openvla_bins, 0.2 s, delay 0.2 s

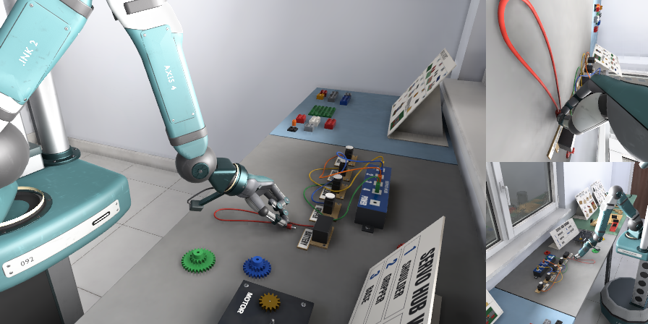R 88 125 740, 63 78 0, 47 -38 80, 0, tips 16 41 122, 16 55 123, 6 44 70. Base. Camera 452, 1 -90 -44

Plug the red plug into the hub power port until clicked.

128 129 129 128 128 128 26 128 127 128 128 129 129 128 128 128 128 128 128
